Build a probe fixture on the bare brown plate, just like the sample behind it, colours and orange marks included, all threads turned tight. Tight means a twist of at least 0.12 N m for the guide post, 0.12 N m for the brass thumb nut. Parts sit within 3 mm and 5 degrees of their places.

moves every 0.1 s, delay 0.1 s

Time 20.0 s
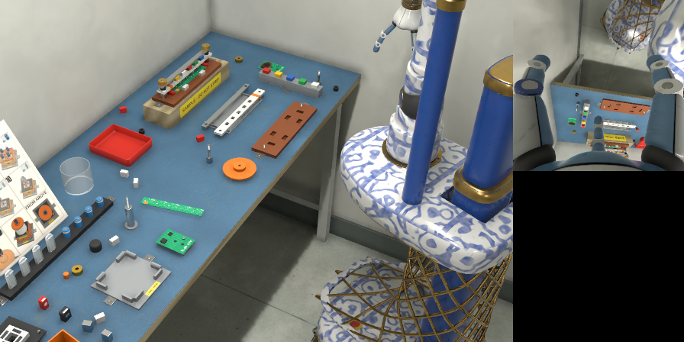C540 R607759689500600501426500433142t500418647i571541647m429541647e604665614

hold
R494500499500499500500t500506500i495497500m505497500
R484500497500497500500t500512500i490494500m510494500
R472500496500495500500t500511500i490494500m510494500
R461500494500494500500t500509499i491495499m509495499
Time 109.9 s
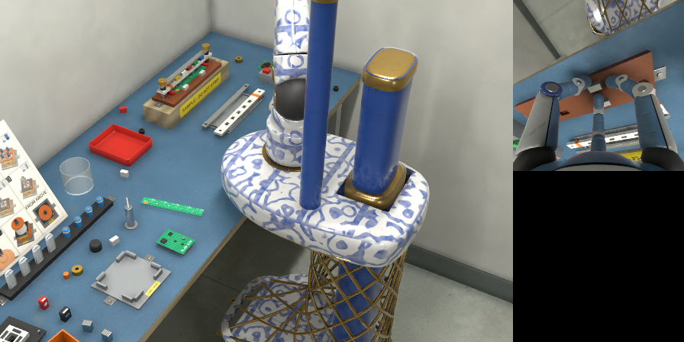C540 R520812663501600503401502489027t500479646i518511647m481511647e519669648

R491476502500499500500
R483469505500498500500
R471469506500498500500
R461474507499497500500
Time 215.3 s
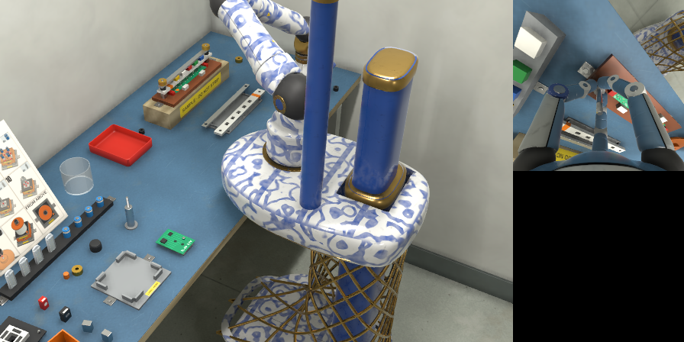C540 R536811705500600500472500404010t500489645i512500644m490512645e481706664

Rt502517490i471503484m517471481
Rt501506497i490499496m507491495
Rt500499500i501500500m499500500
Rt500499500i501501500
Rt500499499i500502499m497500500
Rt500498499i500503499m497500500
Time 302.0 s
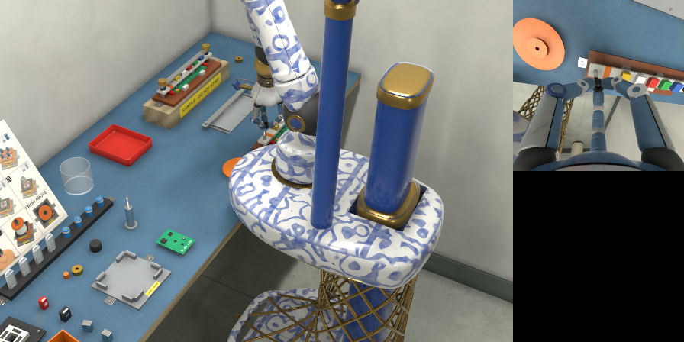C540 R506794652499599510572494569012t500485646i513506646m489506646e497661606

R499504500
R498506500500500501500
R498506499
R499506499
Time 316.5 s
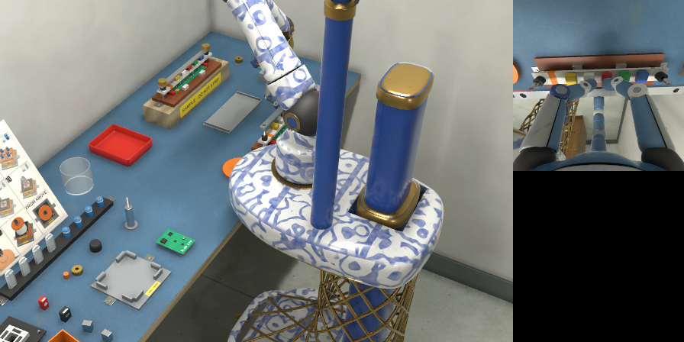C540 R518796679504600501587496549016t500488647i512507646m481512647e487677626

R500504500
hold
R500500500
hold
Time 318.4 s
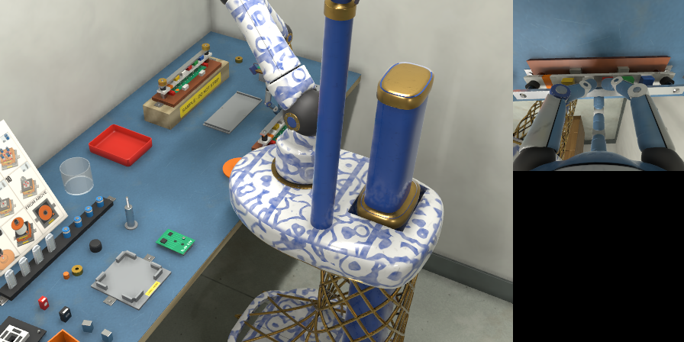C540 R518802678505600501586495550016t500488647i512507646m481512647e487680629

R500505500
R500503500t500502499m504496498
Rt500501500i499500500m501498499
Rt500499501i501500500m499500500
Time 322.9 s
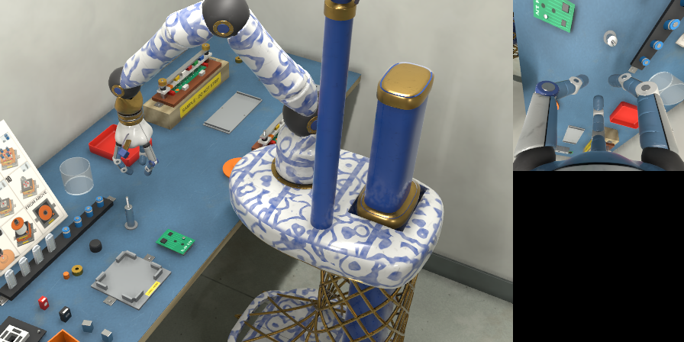C540 R421780580502600501415501552035t500475646i522513647m479512647e482666566

R468502455499474501500e485514483
R470505456499475501500e484516486
R472511459499476501500e482518488
R474516462499477501500e481521489
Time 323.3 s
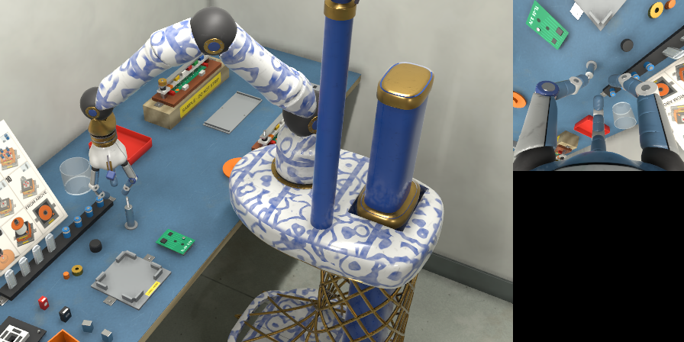C540 R409783561502600501401501517035t500475646i522513647m479512647e475674559

R476521465499478501500e480523489
R477525468499479501500
R478527469499480501500
R479527470499481501500
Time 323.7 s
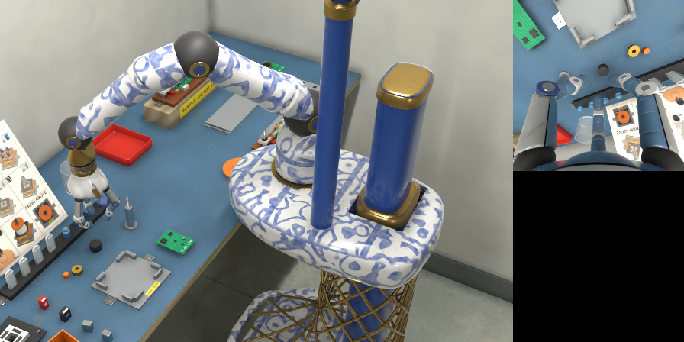C540 R399793546502600501401502486035t500475646i522513647m479512647e466685554

R479528470499480502500
R479527471499481502500
R483522477499485501500
R488516484499489501500
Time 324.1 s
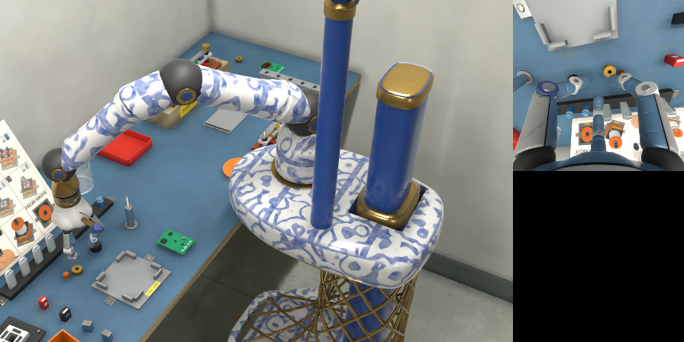C540 R391804534501600501408501460035t500475646i522513647m479512647e458698550

R493508492499494501500
hold
R500500500
hold
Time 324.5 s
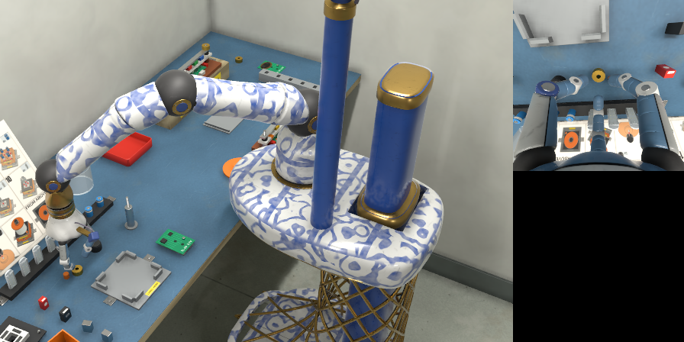C540 R390806531500600500411500455035t500475646i522513647m478512647e457701550

hold
R500504500
R500508500
R500513501
R500515501
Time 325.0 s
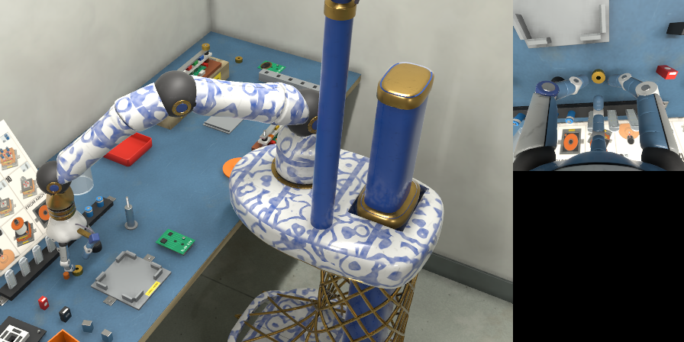C540 R389808531500600500411500455035t500475646i522513647m479512647e456703549

R500516500
R500515500
R500511500
R501507501
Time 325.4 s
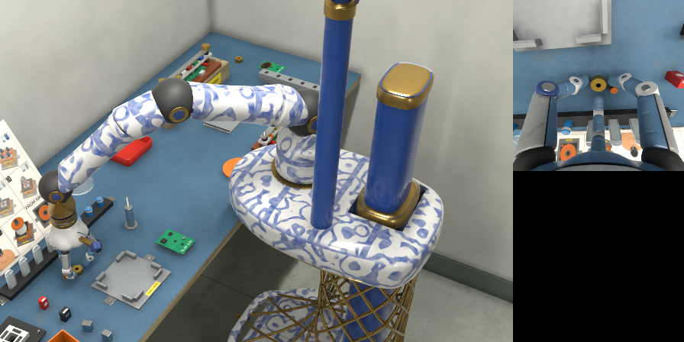C540 R389815531500600500411500455035t500475646i522513647m478512647e455707549

hold
R500501500
hold
Rt500505500i496497500m505497500
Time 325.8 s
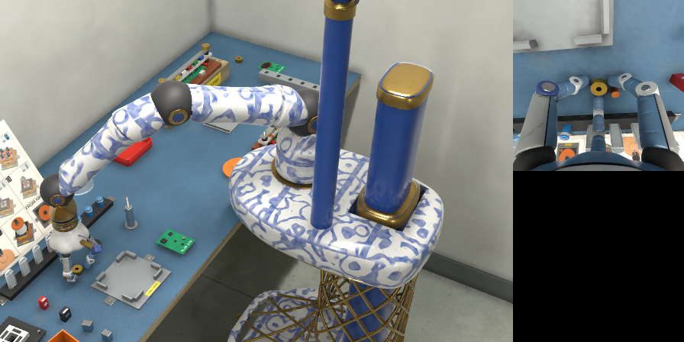C540 R390816531500600500411500455034t500475646i522513647m478512647e455707549

hold
Ri495497500
Rt500505500i495497500m505497500
Ri495497500m505497500
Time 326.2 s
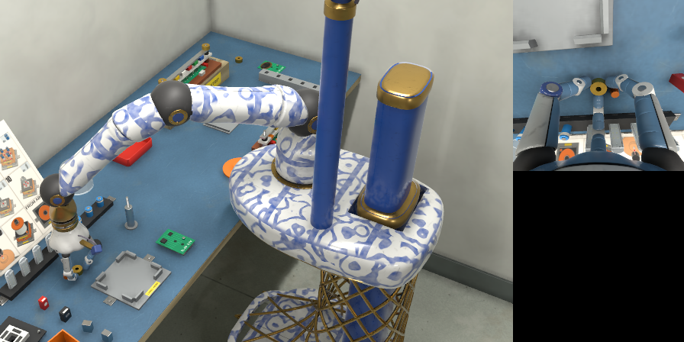C540 R389816531500600500411500455024t500480646i517510647m483510647e455707549

Rt500505500i499500499m501500499
Rt500503498i494497497m506497497
Rt500507496i489494494m511494494
Rt500510495i485491492m516491492
Rm515491492
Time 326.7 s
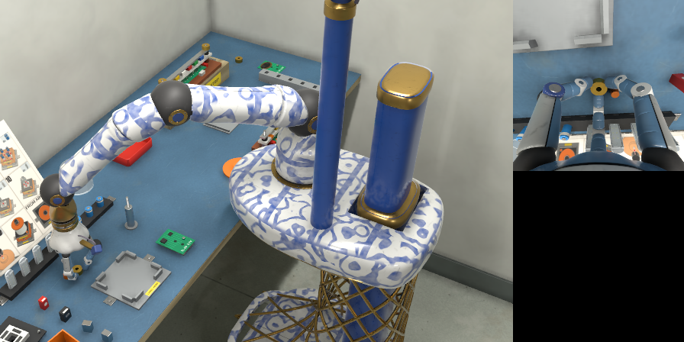C540 R390816531500600500411500455021t500482646i516509647m484509647e455707549

hold
Rm514492493
hold
hold
R501492502
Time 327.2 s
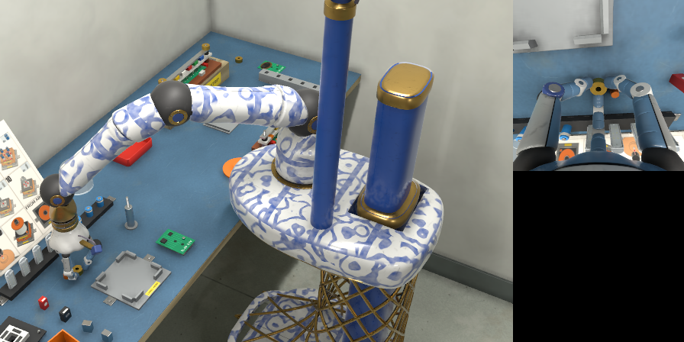C540 R390816531500600500411500455020t500482646i516509646m485508647e455707549

R503483504500499500500
R508470511
R512459518500498500500
R516453523500497500500e520458511
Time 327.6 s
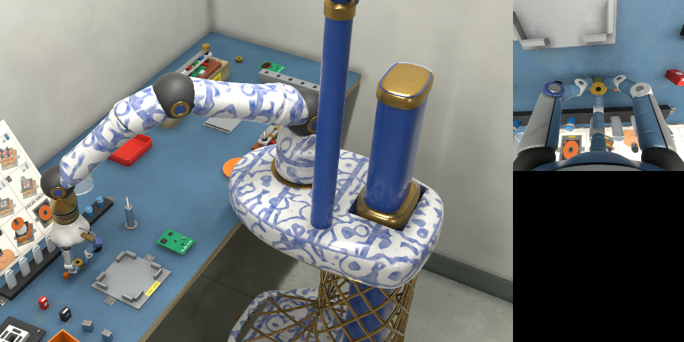C540 R392807535500600500411500454020t500482646i516509646m485508647e458696552

R518455526
R522461531501497499500
R525469537501496499500
R528480542500495499500
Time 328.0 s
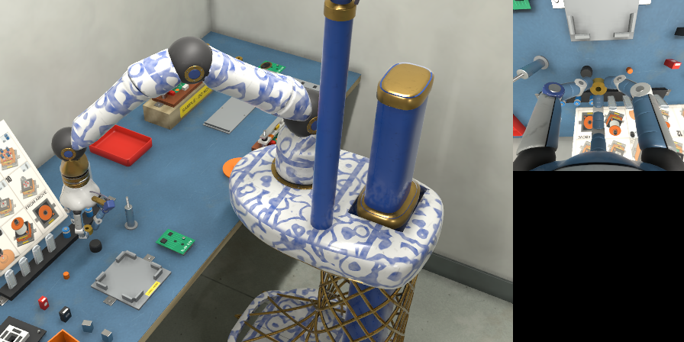C540 R400790547499600500413499450020t500482646i516509646m485508647e468680559

R530490546500495499500
R531496548500496499500
R532499547500496499500
R532500547501495499500
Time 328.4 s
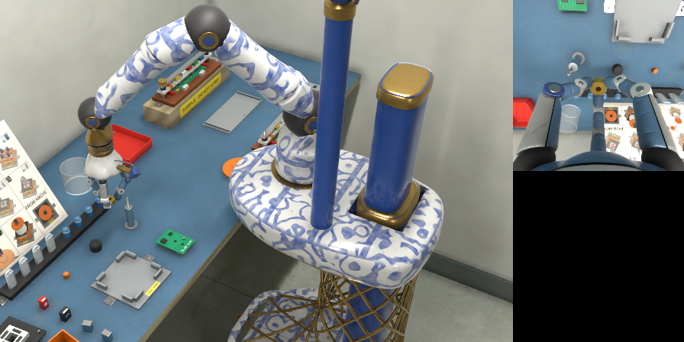C540 R412786566499600499417499445020t500482646i516509646m485508647e476670570

R532500548501495499500
R531499547500496499500
R531499547500496499500
R532500547501496499500e514490518
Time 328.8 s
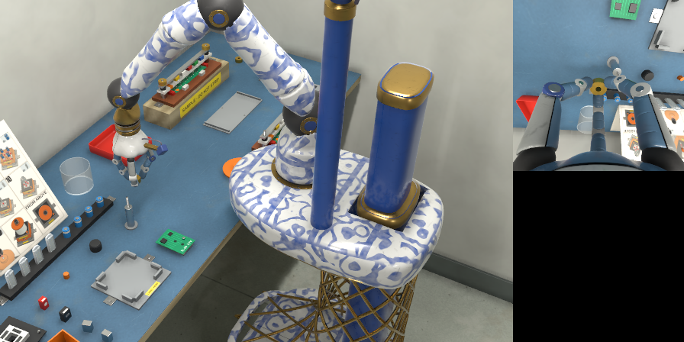C540 R423786584499600499420499440020t500482646i516509646m485508647e481666578

R533500546501496500500e514491517
R533500545500496500500e514493518
R533500545500496499500
R533500545500496499500
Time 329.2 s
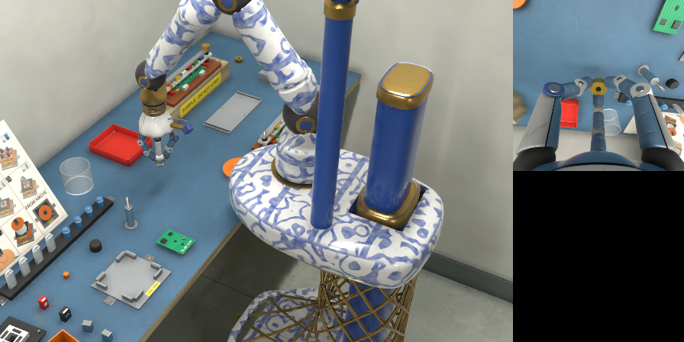C540 R437786604499600499424499435020t500482646i516509646m485508647e487662586

R534500545500496499500
R535499545501497500500
R536499543501497500500
R537500542501496500500
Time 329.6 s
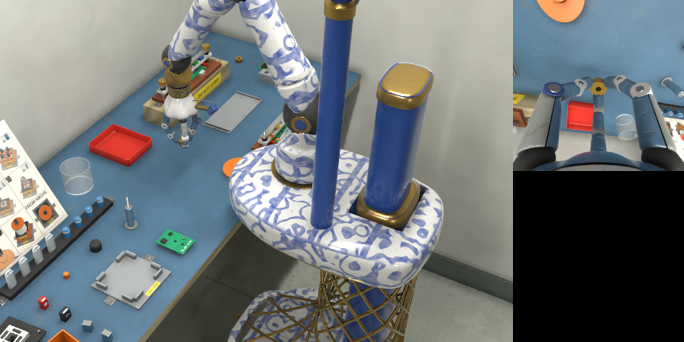C540 R451786623499600499428499431020t500482646i516509646m485508647e493660595

R538500541500496499500
R538500541500497499500
R539500541500497500500
R539500540501496500500
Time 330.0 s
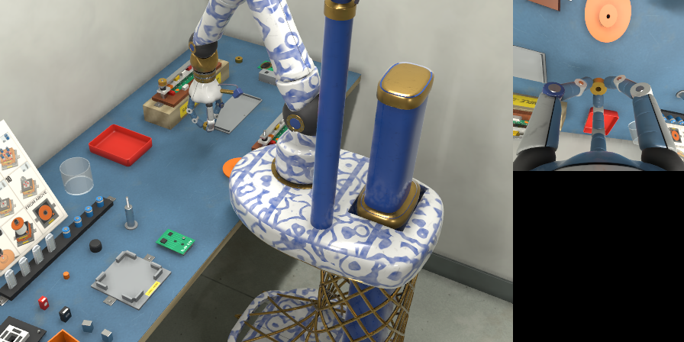C540 R468786644500600499432499427020t500482646i516509646m485508647e500660605

R540499540501496500500
R540500538501496500500
R541500538501496500500e510505519
R542500537500496499500
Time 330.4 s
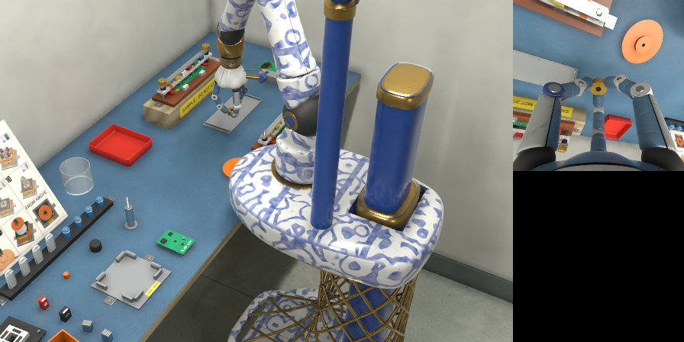C540 R485786661499600499436499423020t500482646i516509646m485508647e506661614

R541500537500496499500
R542500538501496500500
R542500537501496500500
R543499537501496500500
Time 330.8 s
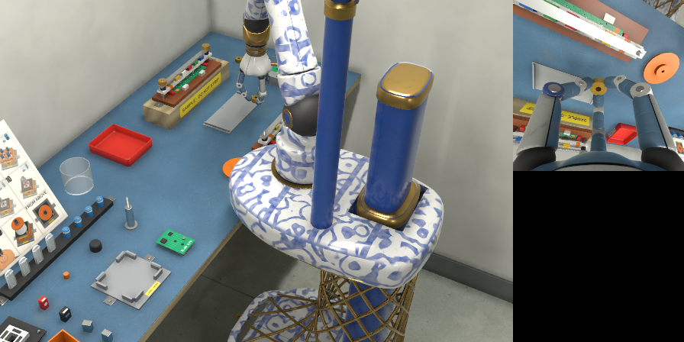C540 R503786677499600499441499419020t500482646i516509646m485508647e512665623

R542500536501496500500
R542501536501495500500
R541503536501495500500
R539510534501496499500t500510495i487493493
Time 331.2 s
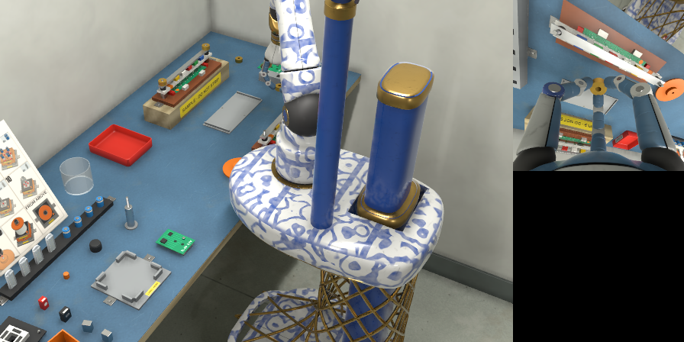C540 R521786693499600499447499415020t500482646i516509646m485508647e520670634

R534517530501497499500
R524519521501497500500
R515517513
R507510506
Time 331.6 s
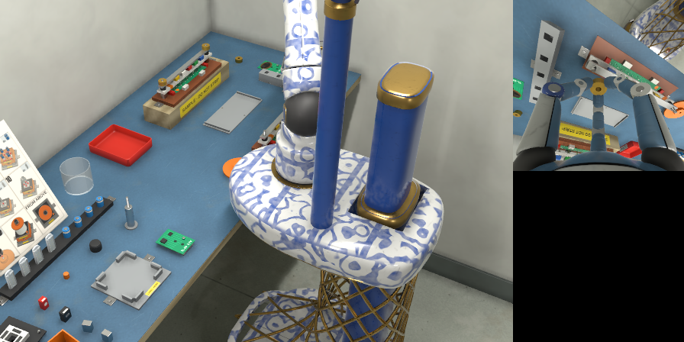C540 R533793704499600499451499413020t500482646i516509646m485508647e526679643

hold
hold
hold
R500501500e506501500
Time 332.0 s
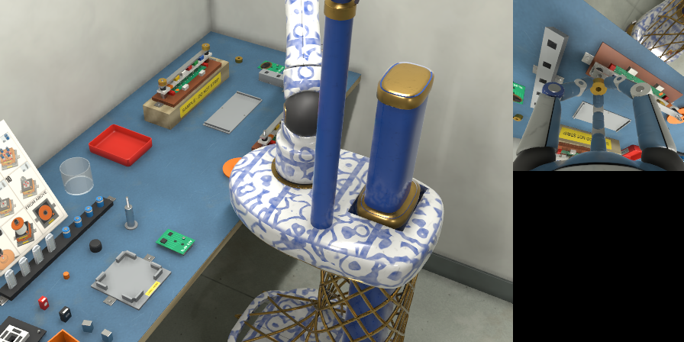C540 R535795705499600500451500413020t500482646i516509646m485508647e526680644

R501503500e509502501
R502504500e508502502
R501505500e506503503
R500506500
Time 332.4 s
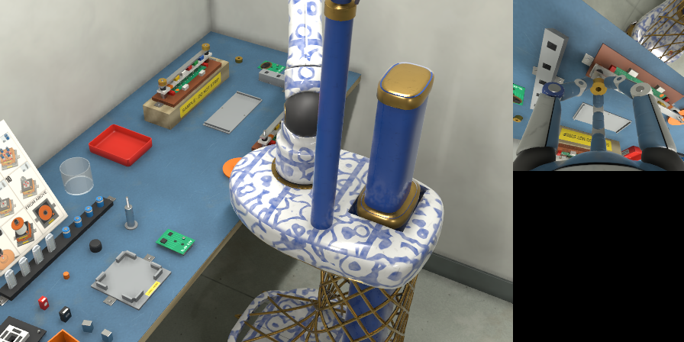C540 R535796705499600500451500413020t500482646i516509646m485508647e529680644

R500505500
R500504500500500501500
R500503500
R500502500
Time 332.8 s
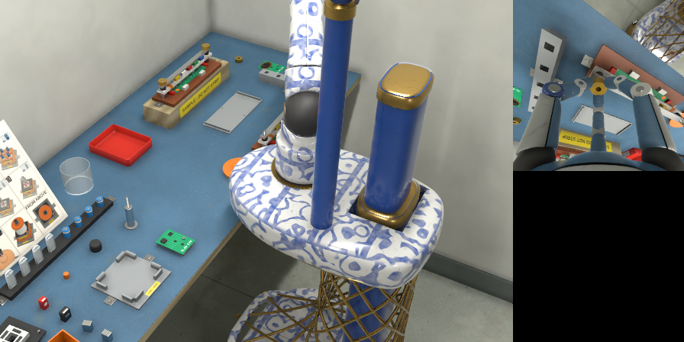C540 R535799705499600500451499413020t500482646i516509646m485509647e530681645

hold
hold
hold
hold
R500501500
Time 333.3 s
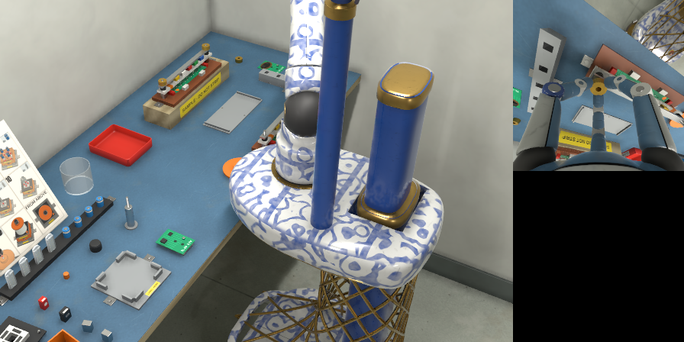C540 R535799705499600500451499413020t500482646i516509646m485509647e530681645

R500502500
R500502500
R500502500
hold
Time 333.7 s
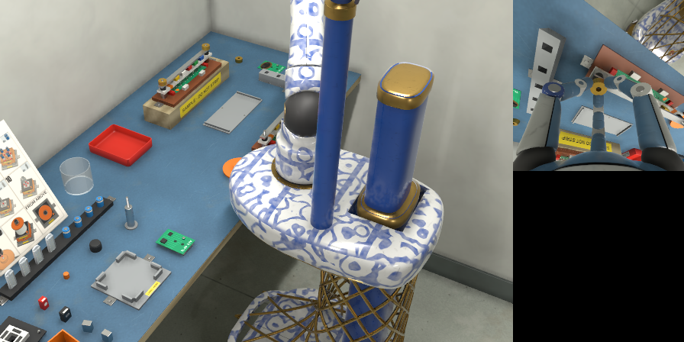C540 R535800705499600500451499413020t500482646i516509646m485509647e530682646

R500500500500503500500
R500500500500507500500
R500500500500517500500
R500501501500529499500
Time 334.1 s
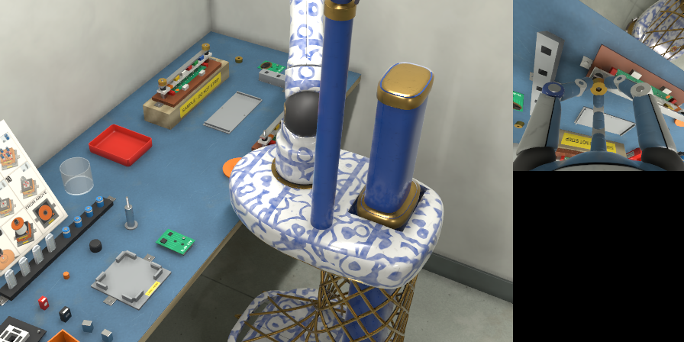C540 R535800705498600500441499420020t500482646i516509646m485509647e529682646

R500501501499543499500
R500500501500553500500
R500501501500557500500
R500501500500558500500e478504502
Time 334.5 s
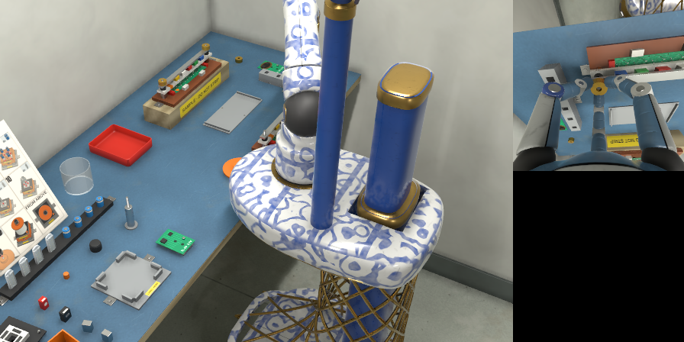C540 R535800705499600501405499468020t500482646i517509646m486509647e524682646

R500501500500559500500
R500501501500558499500
R500501501499558499500
R500501501499557500500
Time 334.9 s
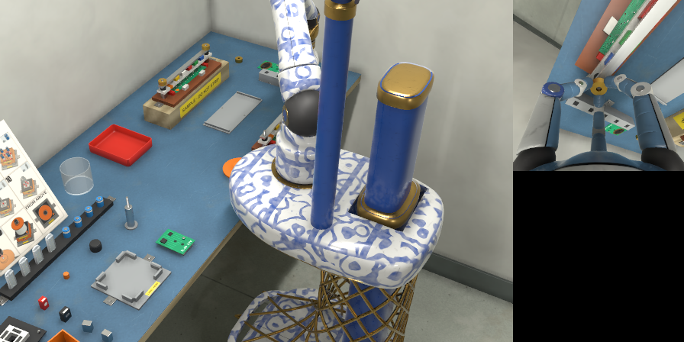C540 R535800705500600501419499559020t500482646i517508646m486509647e514685646

R500501500500558500500i485494494m512491493
R501501500500558499500
R500501500500558499500e478512502
R501501500500557500500
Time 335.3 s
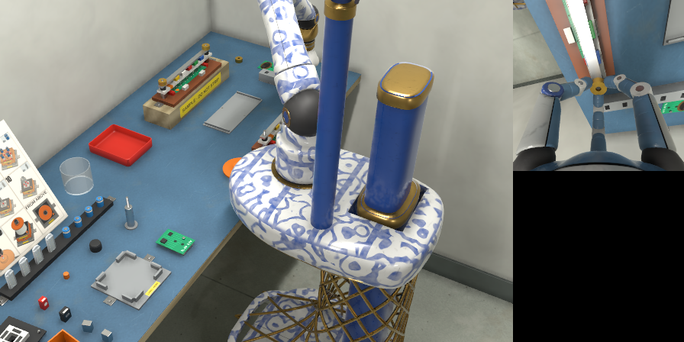C540 R535800705501600501480499598020t500481646i517508647m486508646e508687647

R501501500500558500500
R501501500500558499500
R501501500500558499500e482515502
R501501500500557500500
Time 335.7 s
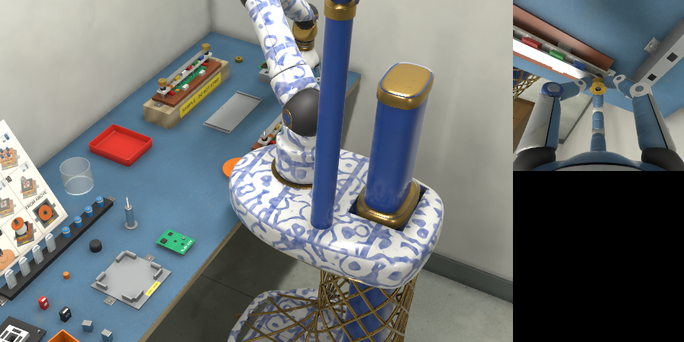C540 R535800705502600500568499573020t500481646i516508647m485508647e498693647

R501501500500558500500
R501501500499558500500
R500501500499557499500e486516502
R500501500500558499500
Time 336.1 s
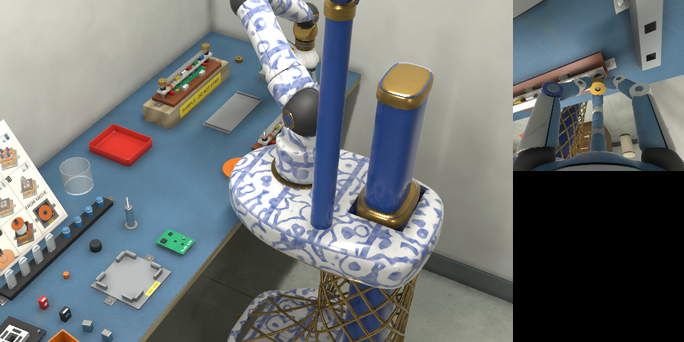C540 R535800705501600499600499497020t500481646i515508646m484507647e493699648

R500501500500558499500
R501501500500557500500e490514502
R500501500500558500500
R500501500500556500500i488494494m515493492
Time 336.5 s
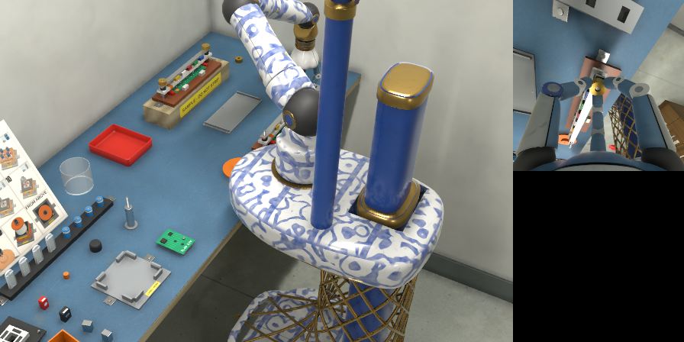C540 R535800705500600499564499423020t500481646i515509647m484508647e488704648

R500501501500546500500
R500501501499532500500t500508497i491495495m511494494
R500501501500519500500t500502499i497498498m504498498
R501501500500509500500t500499500i500499500m499499500e497505500
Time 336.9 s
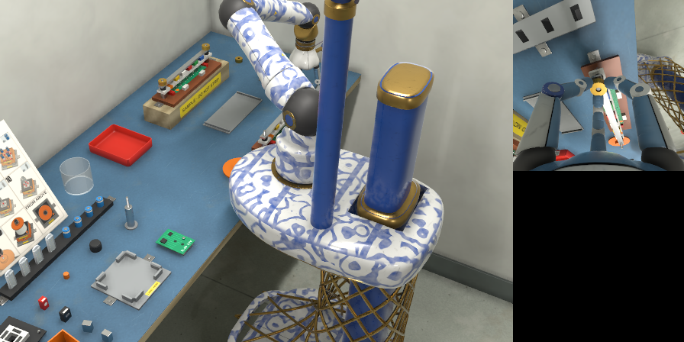C540 R535800705499600499518499402021t500482646i516510646m484509647e487707648

Rt500498500i501500500m499500500
Rt500498500i501501500m499500500
Rt500497500i502501500m498501500
Rt500495500i506503500m495503499
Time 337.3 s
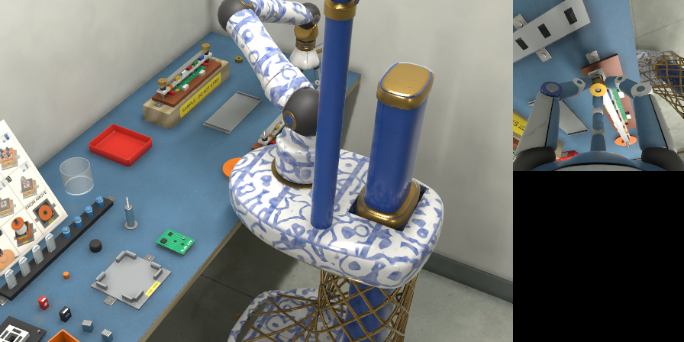C540 R535800705499600499515499401025t500479646i517510647m481510647e487708649

Ri505503500m495503499
Ri504502500m497503500
R500500500500493500500t500499501
R500500500500482500500
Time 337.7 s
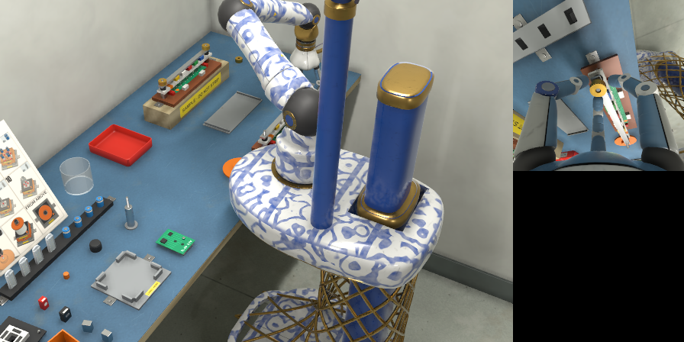C540 R535801705499600499519499402035t500475646i522513647m477513647e487708649

R500499500500468500500
R500499500501454500500
R500499500501446501500e507489499
R500499500501443501500
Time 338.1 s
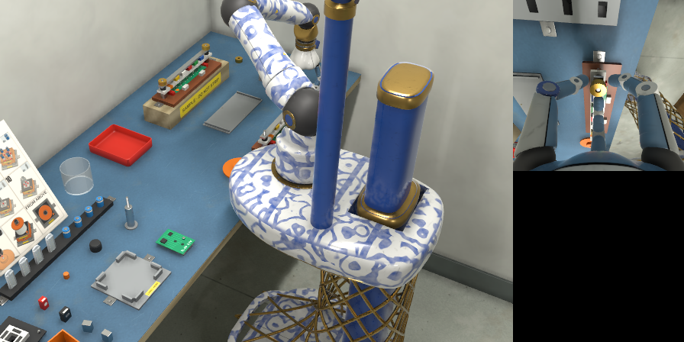C540 R535800705500600499565500424035t500475647i522513647m477513647e488705648

R500499500501444500500
R500499500501444500500
R500498500500443500500e510488499
R500499500500443501500
